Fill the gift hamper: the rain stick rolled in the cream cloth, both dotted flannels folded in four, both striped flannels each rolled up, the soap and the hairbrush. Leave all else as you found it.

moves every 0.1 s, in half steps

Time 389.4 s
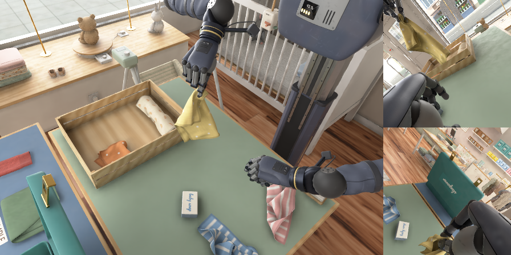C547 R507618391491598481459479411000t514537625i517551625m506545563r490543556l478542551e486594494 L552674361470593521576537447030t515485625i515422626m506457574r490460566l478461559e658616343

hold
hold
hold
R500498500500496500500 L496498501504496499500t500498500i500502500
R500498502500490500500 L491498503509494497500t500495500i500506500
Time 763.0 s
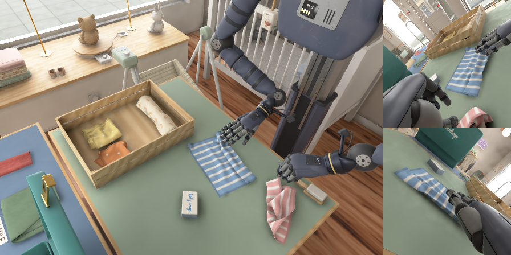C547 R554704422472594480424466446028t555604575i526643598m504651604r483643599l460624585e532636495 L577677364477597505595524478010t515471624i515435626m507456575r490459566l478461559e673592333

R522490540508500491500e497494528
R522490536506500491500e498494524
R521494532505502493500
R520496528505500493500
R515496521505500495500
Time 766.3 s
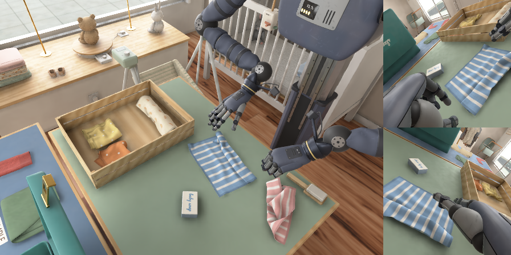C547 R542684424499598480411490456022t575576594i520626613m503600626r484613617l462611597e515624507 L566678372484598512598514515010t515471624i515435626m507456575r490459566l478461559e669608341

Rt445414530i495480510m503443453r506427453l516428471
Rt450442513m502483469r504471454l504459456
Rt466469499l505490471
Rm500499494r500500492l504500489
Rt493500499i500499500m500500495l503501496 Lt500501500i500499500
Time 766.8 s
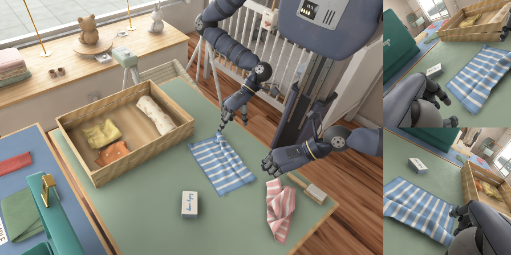C547 R542684424499598480411490456069t519489624i515604624m506543578r490540568l477538562e515625507 L566678372484598512598514515010t515471624i515435626m507456575r490459566l478461559e669608341

R498500500498502500500t497511501i500491501 L498502502t500509500i500491500
R496502497t498513501i500488501l501500499 L493504503502496500500t500515500i500485500
R494506497t499513500 L489508508502492498500t500513500
R493506495500500498500t500511500i500496498 L486512512505490497500
R491508494499502496500t500511500i500493499 L482516513505488497500
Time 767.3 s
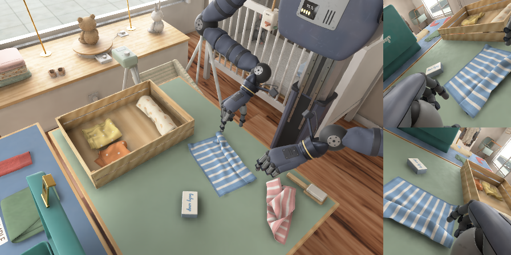C547 R541684423499598479411490456046t515506624i515590626m506543575r490540566l479539560e515624507 L564680373485598513597512519032t515485624i515421626m507456575r490459566l478461559e667612343

R489510494499502496500t500505500i500490500 L480518513505486497500
R489510492499502496500t500504500i500495500 L477518515504486499500
R487510492499502496500t500498500i499500500 L479518515504486499500
R489510492499502496500t500504500i500496500m500500499l500500499 L479516517507486497500
R489510494499500496500t500502500i500497500l500501500 L477518516507486497500
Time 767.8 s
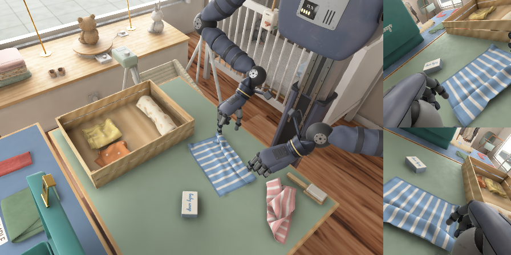C547 R538687421503598478409493458036t515511625i515582626m506543574r490540566l479539560e514624507 L559685377485598516594509532033t515486624i515420626m507456575r490459566l478461559e663620350

R489510492499500496500t500504500i500495500l500500499 L477518515505484497500
R489510492499502496500t501511499i501489499m500500497r500500497l500500498 L479518515505484497500
R491508492t500499500i500501500m500500501r500500501l500499500 L479516515505486497500e480522523
R491508494498502498500t500497500r500500501l500500501 L482516513504488499500
R491508494498502498500m500500502 L484512512504490499500
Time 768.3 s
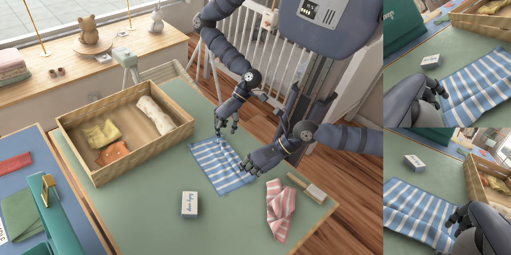C547 R535690419505597477409496459030t515516624i515578626m506543574r490540566l478539559e513623506 L553689381485597519589505545033t515486624i515420626m507456575r490459566l478461559e657627357

R495506495 L489510508502492498500
R496502497500500498500 L493504505
L500502502500498500500
hold
L500500500
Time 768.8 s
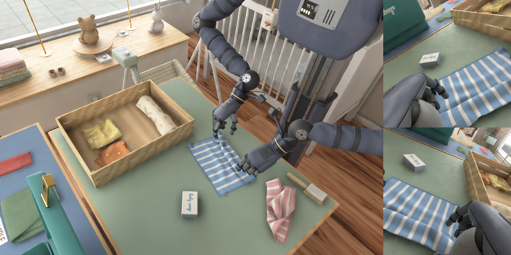C547 R534691419507597477409497460033t515514624i515580626m506543574r490540566l478539560e513623506 L552691382485597520588504548033t515486624i515420626m507456575r490459566l478461559e656629360

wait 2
L500502500
R500506500 L500506500
R498510498498500502500e497500493 L502510500
R494516497 L502516500500500502500
R492520497 L500520502
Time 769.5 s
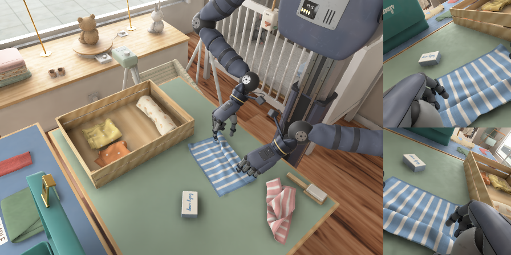C547 R534692418506597476409496460033t515514624i515580626m506543574r490540566l478539560e512623505 L552692382485597520588504548033t515486624i515420626m507456575r490459566l478461559e656630360

R494522497500500502500 L500522502498500502500
R494522497 L500522500
R498520498 L502520498500498502500
R500518498 L500516500
R500514500 L500514500
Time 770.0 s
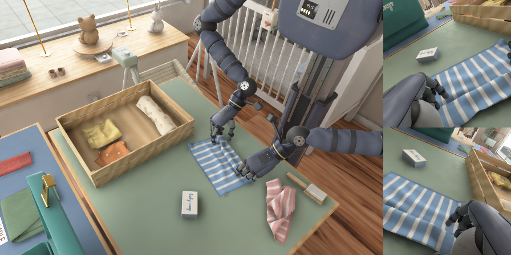C547 R533698417505597476409495460033t515514624i515580626m506543574r490540566l478539560e514625504 L552698382483597519587505549033t515486624i515420626m507456575r490459566l478461559e656631363

R500510500 L500512500
R498508500
L500504500
R500502502
hold
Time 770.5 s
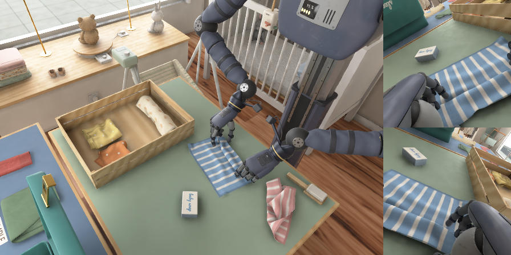C547 R533700417505597476409495460033t516514624i515580626m506543574r490540566l478539560e514625504 L552700382483597519587505549033t515486624i515420626m507456575r490459566l478461559e656631364

hold
R502502500t499510500i500491500 L502502502t500491500i500509500
R504502503t499514500i500488500 L506502503t500487500i500512500
R506502503i500487500 L506502503i500513500
R506502503t500511500i500494500 L506502501t500489500i500507500
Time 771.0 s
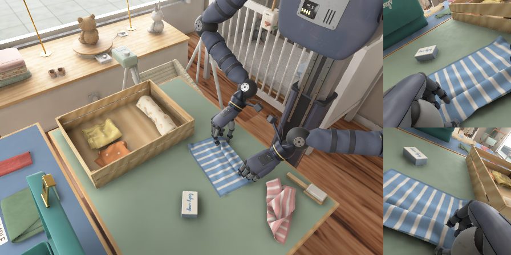C547 R534700418505597476409495460017t515524625i515569626m506543574r490540566l478539560e515625504 L552700383484597519587505549018t516477624i515431626m507456575r490459566l478461559e656631364

R506502503t500504500i500494500 L506502501t500498500i500502499
R504502503t500504500 L506502501t500496499i501507498m500500498r500500499
R504502503t500503499i500494499m500500499r500500499 L506502503t500495498i501510498m500500497r500500497l501500497
R506502503t500508498i501491498m500500497r500500497l501500497 L506500503t499495499m500500497
R508502503 L506500503m500500497r500500497
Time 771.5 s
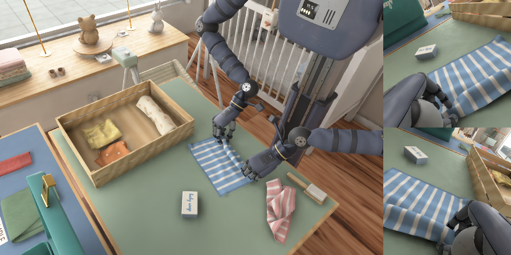C547 R535700419505597476409495460002t516533624i516558625m506543572r490540564l479539558e516626504 L554700384483597519587505549004t516468623i516443624m507456572r490460563l479461556e658631365

R508500503t500504499m500500497r500500497 L506500503t499500500i499500500m500500497r500500497l500500498
R506500503t499500500i500499500m500500497r500500497l500500498 L506500503m500500497l500499498
R506500501i500501500m500500497r500501498l500501498 L504500503m500500497r499499498
Rt500499501l500501499 L502500502
Ri500502501m500500501r500501500 Lm500500499r500499500
Rt500498501r500500501l500500501 Lt500499500
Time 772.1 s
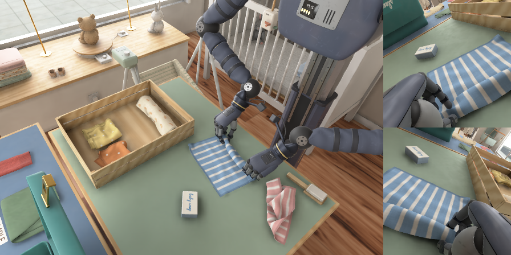C547 R536700419505597476409495460001t515535624i516558625m506543569r490541561l479540555e516626505 L555700384483597519587506549004t515469623i516443624m507456567r490459560l479460554e659631365

Rt500499500m500500502r500500502l500499502
Ri500499500m500500502
R500500500r500500502 Li500501500m500500501
Rt500501500i500498499l501500501
Rt500503500i500497499m500500499r500500499l501501500
Rm500500498l500501499
Rr500500498l500501498
Ri500498500m500500498r500500498
hold
Rt500502499i500497499l500500499
Rt500503499
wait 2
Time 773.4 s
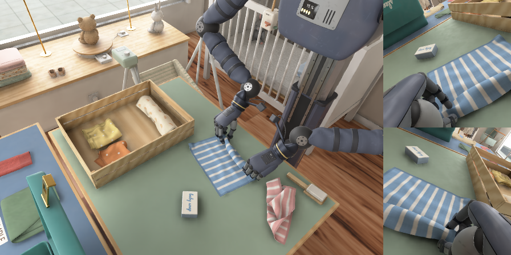C547 R536700419505597476409495460000t515536624i516555625m506544569r490541561l478540555e516626505 L555700384483597519587506549003t515468623i516443624m507456568r490459560l479460554e659631365

R498498500503500496500 L500498500501500496500
R498496500504500490500 L498496498504502490500
R496494499506500487500e478488496 L494496497508502487500
R494496497507500481500 L494496497511502482500
R490496496510498477500 L493494495512502478500e461492463
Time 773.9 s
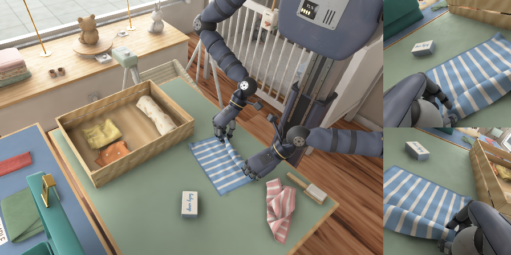C547 R536699419514597480409505460000t515537624i516555624m506544569r490541561l478540555e513624504 L555699384492597524588495548003t515468623i516444624m507456568r490459560l479460554e655630361

R490494496512498476500 L491494494512502476500e455490464
R490494496512500476500 L491494494512500476500e456492470
R493494495510500475500 L492496497512500476500
R492496497510500475500 L490496496512500476500t500499501i500498501m499501506r500501506l500501505
R494498499507500485500 L492496497509500485500t500498501i500500501
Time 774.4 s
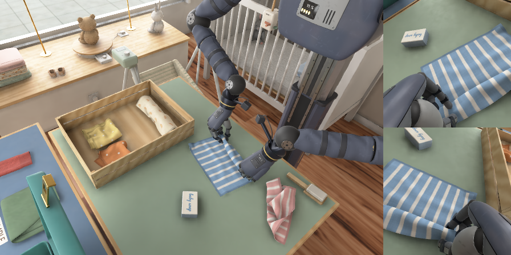C547 R535698418536593490413529461000t515537624i516555624m506544569r490541561l478540555e506619502 L553698383514593535584471546003t515468623i516443624m507456570r490459562l479460556e643629354

Li500501501
R500500500 L502500500t500496501i500503501
Lt499496500i500504500
L500500500t499495500i500505500
Lt500495500i501505500
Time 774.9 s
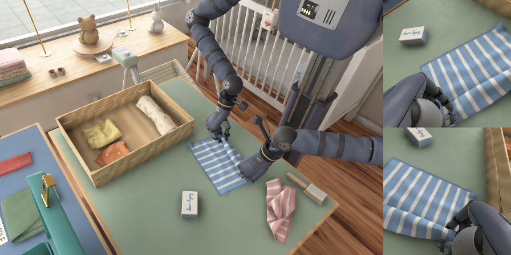C547 R534698418538592490413531461000t515537624i516555624m506544569r490541561l478540555e506619502 L553698383515592536583468545000t515464624i516446626m506457574r490460566l479461559e642629353

R500500500502498498500 L498498500t500495500i501505499
R500500500503496494500 L500496500t500495500i501505498
R500500500507494493500 L500494498500500502500t500493500
R498500498510492489500 L501494496
R497500495512490486500 L501492496497500504500t500493499i500504499
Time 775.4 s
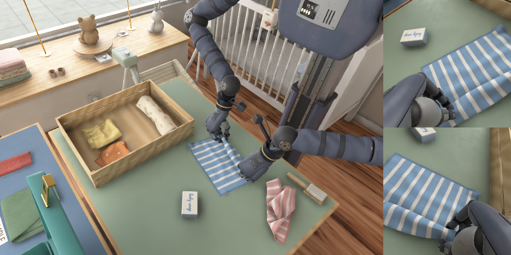C547 R534698418543590497417538459000t515537623i516555624m506544569r490541561l478540555e504618500 L553697383515592536584469545000t514459626i517448626m506457574r490460566l479461559e642628353

R497502495515488484500 L501490496497500504500
R497502495515488484500i500498500 L500490498497500504500
R497500495515488484500 L500490498t501492498i501504499
R499500496515486484500 L500490498499500504500t501497499i500502500m500500499r500500499l500500499
R499502496515486484500 L501490496499500504500t501499498l501500500
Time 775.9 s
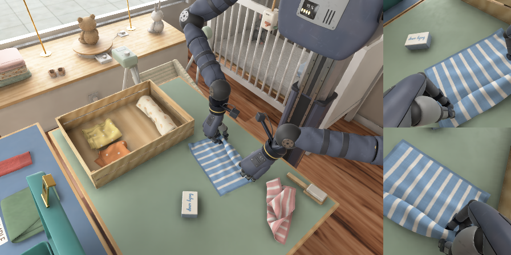C547 R534698418554584512427553457000t515537623i516555625m506543569r490541561l478540555e500615493 L553694382512593534584472546000t514457626i516446626m506457574r490460566l479461559e644628352

R497502495515488484500 L501490496497500504500
R498500498512490486500 L500490498m500500501r500500501l500500501
R498500498510490489500 L502492498500500502500t501493498i501505498m500500499r500500499l500500499
R498500498510492491500 L502496498500500502500i501506498m500500497r500500497l500500498
L500498500t501494498i501503499
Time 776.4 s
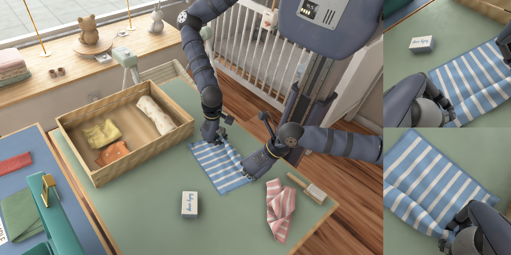C547 R534698418562574528439567457000t515537623i516554625m506543569r490541561l478540555e498614487 L553692381509594533585475546000t514460625i517450625m506457572r490460564l479461558e646627352

Lt501497499i500498500m500500499r500500499
R500500502500500500500 Lm500500502r500500501l500500501
Lr500500502
Lt500497499m500500502l500500502
Lr499500502
Lm500500501
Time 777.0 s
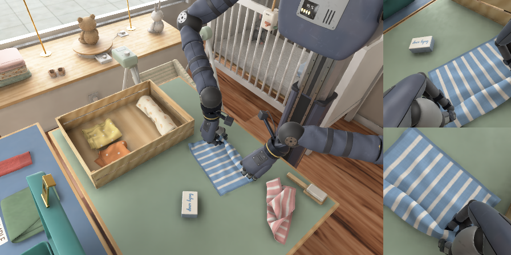C547 R534698418562573529440568458000t515537623i516554625m506543569r490541561l478540555e498614487 L553692381509594533585475546000t514461625i517450625m506457573r490460566l479461559e646627352

Rt500501500i500500499l501500501 Lr500500501
R502498500t500495500i499506500m500500502r500500502l501499502
R502496502t500491501i499511501l500499504
R502494502t500491501i499511501m500500502r500500502l500499504
Rm500500502r500500502l500500502
R502496500m500500502l500500501
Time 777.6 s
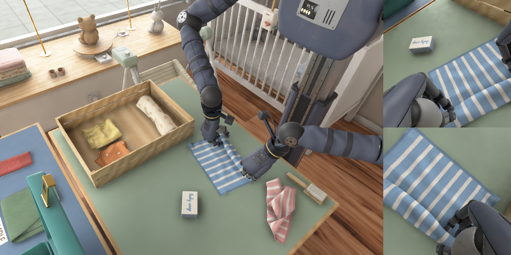C547 R534697418562573529440568458011t515529624i515566625m507544571r490541564l479539559e498614487 L553692381509594533585475546000t514461625i517450625m506457574r490460566l479461559e646627352

R502496500m500500502r500500502
Rm500500502
hold
hold
R498500500t500497500i500502500 L500498498
R496498497t500496500i500503500e495494495 L496496497500500502500t500500499i499495501
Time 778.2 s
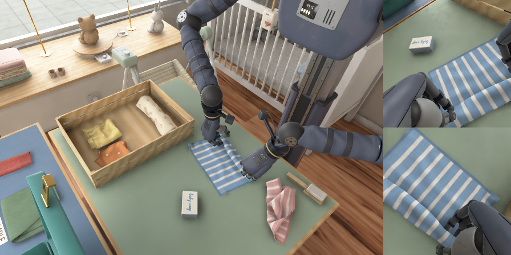C547 R535696418562573529440568458013t515528624i515567625m507543574r490541566l478539560e498614487 L553692381509594533585475546000t514461625i517450625m506457574r490460566l479461559e646627352

R493496495 L493494495497500504500t500509500i498486502
R489492492 L491494494497500504500t500515499i498479501
R489488492 L487492494497500504500t501515500i499481500
R487482492498500502500 L483490491497500506500
R485470491492500511500 L480486489497500508500t500503500
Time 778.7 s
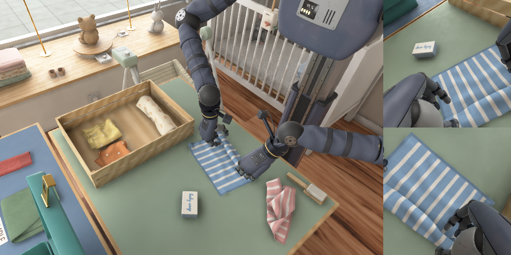C547 R532694416562573529440567457018t515524624i515570625m507544574r490541566l478539560e496612486 L550690379506595531586480547019t515477625i516430626m506457574r490460566l479461559e645627352

R483460491487500520500 L478482486494500509500i499499500
R483456493482500525500 L474482486494500509500
R483460495481500529500 L474484484494500511500
R481472493481500529500 L472490483494500509500
R478488488481500527500 L474496486497500508500
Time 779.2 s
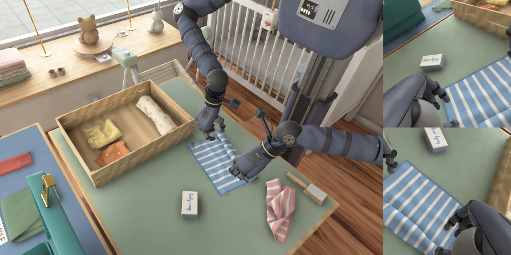C547 R526684413543589516427544448018t515524624i515570625m507544574r490541566l478539560e495609492 L543686375498597526587489547020t515477624i515429626m506457574r490460566l479461559e643627351

R474498488482500525500 L472500485497500508500
R470500485482502525500e503502509 L472502485497500508500
R466502484481502527500 L472502485497498508500
R464502482481502527500 L472502483497498508500
R466506484484504524500 L474504486497498506500
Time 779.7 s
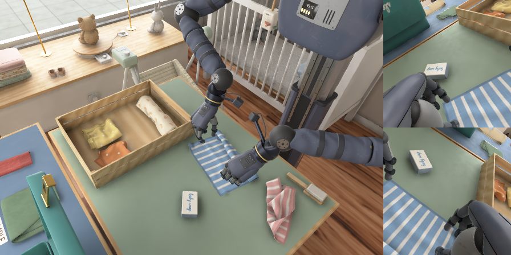C547 R517685409520598499419516444018t515524624i515570625m507544574r490541566l478539560e496610494 L535686371491597523588496548020t515477624i515429626m506457574r490460566l479461559e639628352

R466508482486504522500 L476504488497498506500
R472508485489502518500 L482506489
R479504491492502513500 L487504492497500504500
R490502496 L492502497
R498502498498500502500 Le497496495
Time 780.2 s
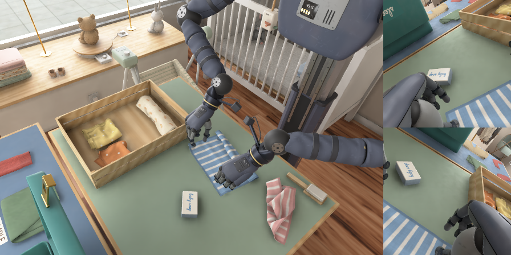C547 R510686405507599490416500445018t515524624i515570625m507544574r490541566l478539560e498613495 L531688368488597521587500549020t515477624i515429626m506457574r490460566l479461559e636629353

hold
hold
R500504500t500499500i500502500 L500504500i500499500
R498508502 L500508500
R498512502 L498512500
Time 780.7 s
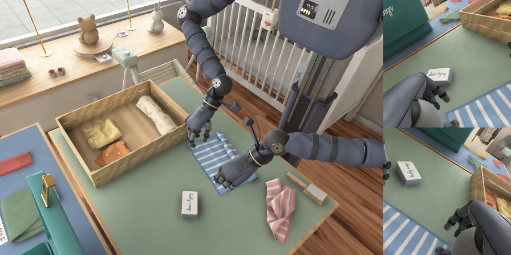C547 R510687405507599490417500445019t515523624i515571625m507544574r490541566l478539560e498613495 L530688368488597521587500549020t515477624i515428626m506457574r490460566l479461559e636628352

R498516500 L498514500i500500499
R498518498 L498516500
R498520500e501504492 L496520497
R496522499 L496522497
R496522499 L496520497
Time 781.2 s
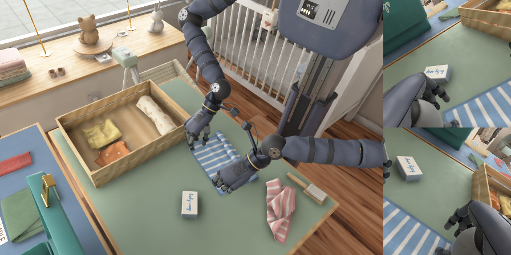C547 R509692405507599490417500445020t515523624i515572625m507544574r490541566l478539560e499614494 L530693368488597521587500549020t515477624i515428625m506457574r490460566l479461559e635630354

R498522500 L496520499
R498520502 L496520499
R498520502 L496518499
R498518500 L498516500
R498514500 L498512500
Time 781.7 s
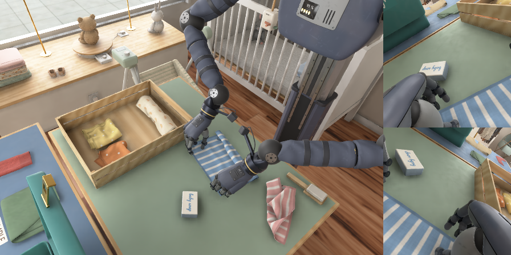C547 R509697405507599490416500445020t515523624i515572625m507544574r490541566l478539560e501616493 L529698368488597521587500549020t515477624i515428625m506457574r490460566l479461559e633631356

R498508498 L498510500
R500504500 L498504500
R500502500
hold
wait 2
R500502500 L500502500
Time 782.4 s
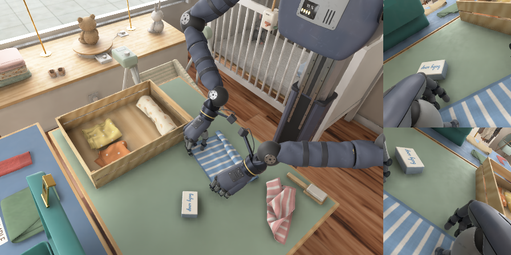C547 R508699405507599490416500445020t515523624i515572625m507544574r490541566l478539560e501617493 L528699368488597521587500549020t515477624i515428625m506457574r490460566l479461559e632631356

R500506500 L500506500
R502508500 L500508502
R502508498 L500510502
R500510498 L500512502t501500500
R500512500t501499500 L500510502
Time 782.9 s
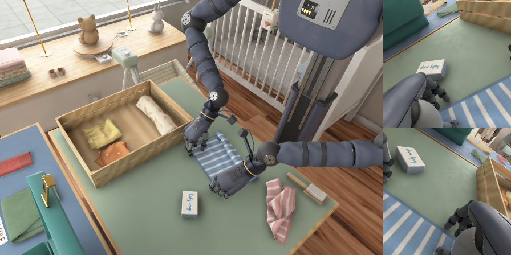C547 R509700404507599489417500445019t514523624i515572625m507544574r490541566l478539560e502617492 L528700368488597521587501549020t514477624i515428625m506457574r490460566l479461559e632631357

Li500501500
Lt502501500
hold
R500510502t502499501
Ri499500500 L502508500
Rt502498501 Lt502501501
Rt503498501
R500510500 L500508502
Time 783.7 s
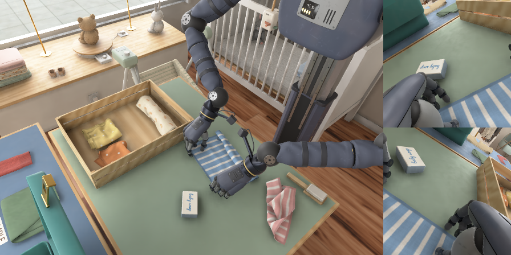C547 R508700404507599490417500445020t514523624i515572625m507544574r490541566l478539560e502617492 L528700368488597521587500549019t515477624i515429625m506457574r490460566l479461559e632631356

hold
Rt501505500i500495500 Lt501496500i500504500
Lt500496500
Rt501506500i501495500 Lt500496500i499504500
Rt501506500i501495500 Lt500495500i499504500
Ri500495500 Li500505500
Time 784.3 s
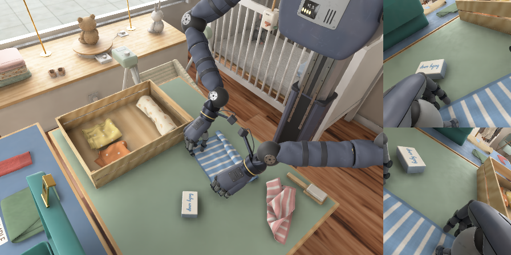C547 R509700404507599490417500445013t514526625i516565626m507543574r490541566l478539560e502617492 L528700368488597521587500549014t515475625i515434625m506457574r490460566l479461559e632631357

Rt501501500i500495500 Lt500495500i500505500
R498510502i500495500 Lt500494500i500505500
Ri501495500 Li500505500
Ri500495500 Lt500494500i501505500
Ri500494500 Lt500493499i501506500
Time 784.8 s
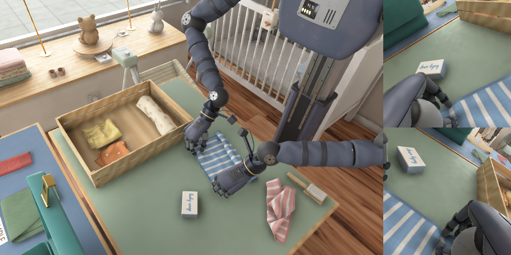C547 R509700405507599490417500445009t515526625i516557626m507543574r490541566l478539560e502617492 L528700368488597521587500549007t515471625i516441626m506457574r490460566l479461559e632631357

R498510500i500494500 Lt500492499i501505500
R498512500i501494500 L500508498t500493499i501506500
Ri501494499 Lt499494500i500506500
R498510502t501503500 L498508498t499495500i500506499
Rt501508499i501495499 L498510498t499495500i501506498
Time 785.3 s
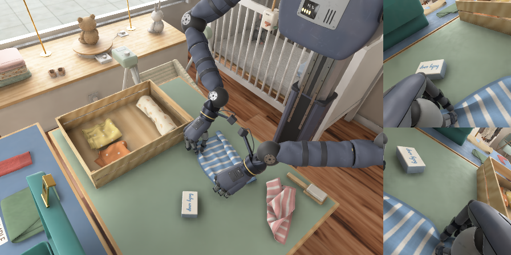C547 R509700404507599490417500445005t515526625i517549625m507543574r490541566l478539560e502617492 L528700368488597521587500549000t516465625i517449626m506457574r490460566l479461559e632631357

Rt501512497i501492497m500500497r500500497l501500498 Lt499493500
R498512500t501515497i502489496 L500512498t499495498
Rt500513497i501492496m500500497l501500497 Lt499490496i501509497m500500499r500500498l500500499
Rm500500497r499500497 L500512498t500486495i502514495m500500497r500500497l501500497
Ri502491496m500500497l501500497
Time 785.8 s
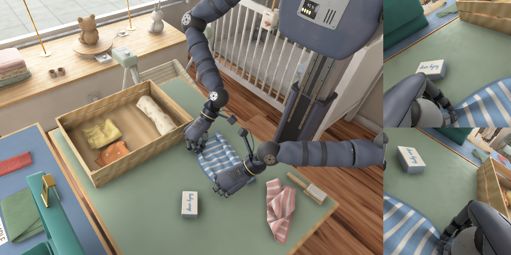C547 R509700404507599489417500445000t515532624i517547624m507544569r490540562l479539556e502617492 L528700368487597521587501549000t516464625i517450625m506457572r490460564l479461558e632631357

Rt501512497m500500497r500500497 Lm500500497r500500497l501499497
Rm500500497r500501497l500500498 Lm500500497r500500497
Rm500500497l500500498 Lt500485495i502513495m500500497l500500498
Rm500500497r500501497l500500498 Lm501500497r500500497l500500498
R498512502m500500497l500501498 Lm501500497l500500498
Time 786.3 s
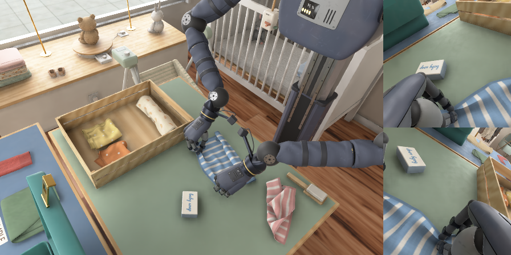C547 R509700404507599489417500445000t516533624i520546624m507544565r490541558l479539553e502617492 L528700368487597521587501549000t516464625i517450625m506457568r490460560l479460554e632631357

Rm500501498r500501498 Lm500500497r500499497l500499498
Rl500501499 Lm500500497l500499498
Rm500501499r499501499l500501499
Rr499501499 L500512498m500499498r499499498l500499498
Rl500501499
Lm500499499r499499499
Lr500498499
hold
Lr500499500
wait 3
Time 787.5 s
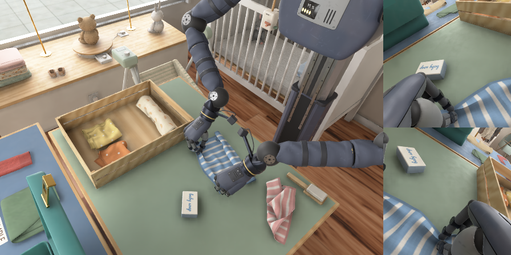C547 R509700404507599489417500445000t516533624i520546624m507545563r490543555l478542551e502617492 L528700368487597521587501549000t516464625i517450625m507455563r490457556l478458551e632631357

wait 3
R498508500t500514496i500487494 L502508498t501481494i503516494
R498504502 L502506498500500498500i503516493
R498498502t501515496i501486494 L502500498t501481493
R500492502 L504494499498498498500i503517493
R504484503t501516495 L504486501
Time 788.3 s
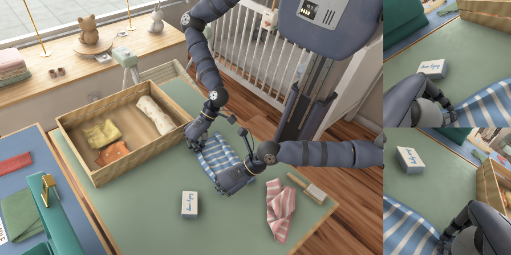C547 R509699405507599490416500445000t515533624i517546624m507545563r490543555l478542551e502617493 L528699368489597521587499549000t516463625i517450625m507455563r490457556l478458551e632631357

R505478505502502502500 L506478503t500486496i502513495
R509474506i503486493 L511474506t500490497i501508497
R515470507500500502500 L515472507m500500501r500500501l500500501
R519470509497500504500 L519470509500500502500
R522470512497500504500i503485493 L522468512497500504500r500501501
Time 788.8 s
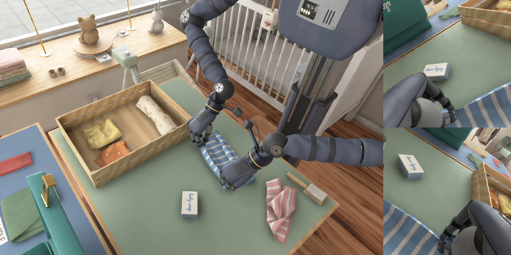C547 R512692407504599489416498446000t515534624i517547624m507545563r490543555l478542551e501616495 L532692370488597520587501549000t516463625i518449626m507455564r490457557l478458551e637630355

R526472512497500504500 L524470514497500506500m500500501l501501501
R528474513497500506500e501498508 L528474515497500506500
R532476515497500508500 L532478515497500508500
R534478516497500508500 L534478518497502508500
R538482518497500508500 L536482518496502510500
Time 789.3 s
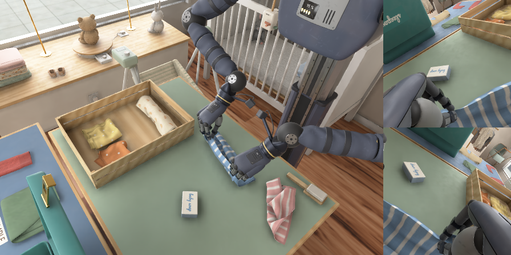C547 R520685410499599486416492446000t515534624i517547624m507545563r490543555l478542551e502617498 L540685374482597517587508549000t516463625i518449626m507455564r490458557l479459552e647630357

R537486520494500509500 L537484520494500509500
R538492518494500511500 L537492520494500509500e546496514
R538498518496500512500 L536498518494500511500e544496515
R536502518496500512500 L536502518494500511500
R536504518494500511500 L536504518496500512500
